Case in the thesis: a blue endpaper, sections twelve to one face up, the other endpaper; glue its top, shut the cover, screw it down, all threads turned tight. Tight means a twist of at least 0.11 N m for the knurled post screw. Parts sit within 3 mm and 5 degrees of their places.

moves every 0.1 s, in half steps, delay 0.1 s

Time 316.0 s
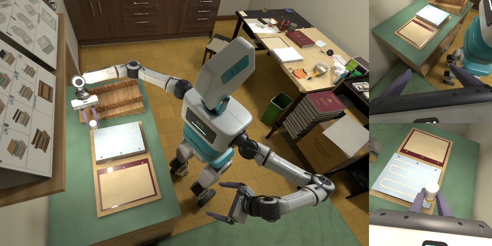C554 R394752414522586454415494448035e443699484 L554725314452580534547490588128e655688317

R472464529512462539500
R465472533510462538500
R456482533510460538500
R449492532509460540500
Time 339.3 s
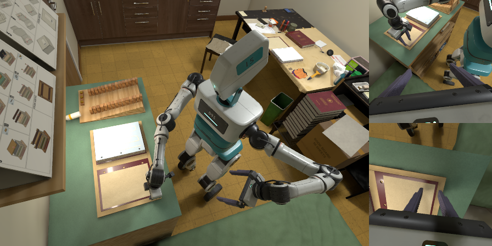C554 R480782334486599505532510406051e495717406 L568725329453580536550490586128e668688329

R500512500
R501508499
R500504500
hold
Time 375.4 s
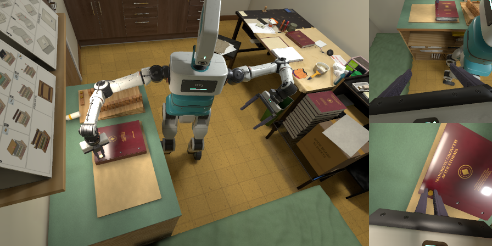C554 R407774380500600500588500547017e405715454 L613725429443580482457490590128e670688512

R500502497500612500500
R500502497500612500500
R500502497500610500500
R500502497500610500500
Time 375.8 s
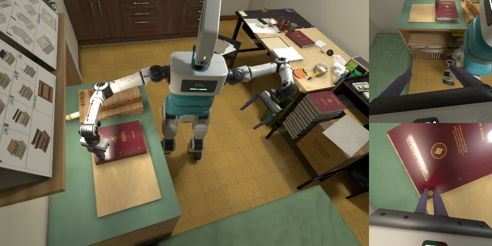C554 R407774380500600500594500467017e405716454 L613725429443580482457490590128e670688512

R499502499499612501500e499498501
R499502499499612501500
R499502499500612500500
R499502499500612500500
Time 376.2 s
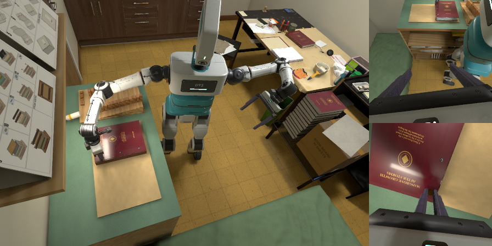C554 R407774380500600500539500408017e405716454 L613725429443580482457490590128e670688512

R499502499500612500500
R499502499500612500500
R499502499500610500500
R499502499500610500500e499496501
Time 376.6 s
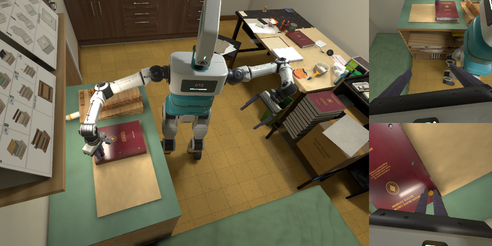C554 R407774380500600500458500409017e405717454 L613725429443580482457490590128e670688512

R499502499500612500500
R499502499500604500500
R499502499500564500500
R499502499500522500500
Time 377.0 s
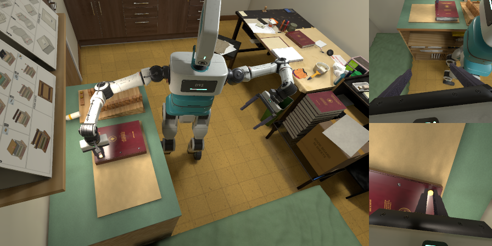C554 R407774380500600500407500464017e405717454 L613725429443580482457490590128e670688512

R499502499500504500500
hold
R499502499500500500510
hold
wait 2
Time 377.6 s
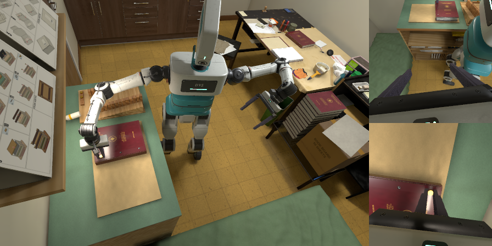C554 R407774380500600500405500468017e405717454 L613725429443580482457490590128e670688512

hold
hold
R500500500500492500500
R500500500500454500500
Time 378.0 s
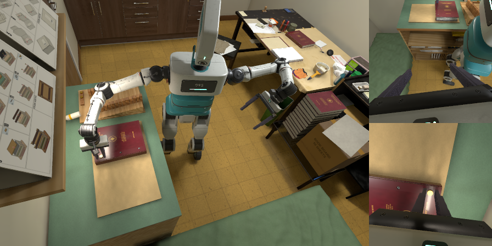C554 R407774379500600500406500467027e405717454 L613725429443580482457490590128e670688512

R500500500500414500500
R500498500500394500500
R500498500500390500500
R500500500500390500500
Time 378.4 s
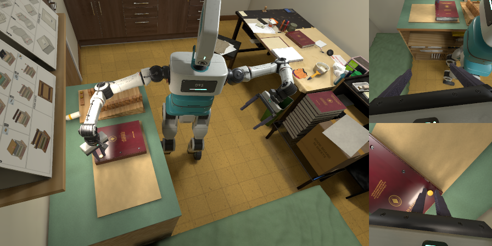C554 R407774379500600500444500417027e405717454 L613725429443580482457490590128e670688512

R500500500500390500500
R500500500500390500500
R500500500500390500500
R500500500500390500500
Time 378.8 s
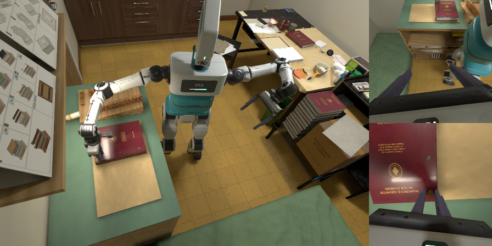C554 R407774379500600500524500403027e405717454 L613725429443580482457490590128e670688512

R500498500500390500500
R500498500500390500500
R500500500500390500500
R500500500500390500500e499492499
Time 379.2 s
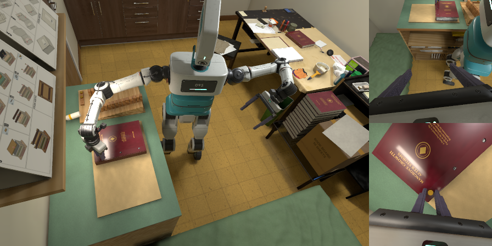C554 R407774379500600500588500452027e405717454 L613725429443580482457490590128e670688512

R500500500500390500500
R500500500500390500500
R500500500500390500500
R500500500500390500500
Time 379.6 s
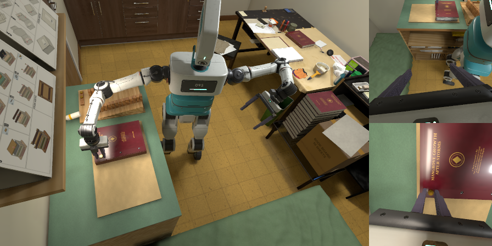C554 R407774379500600500594499533027e405715454 L613725429443580482457490590128e670688512

R500500500500390500500
R500500500499390501500
R501500499499390501500
R500500500500390500500
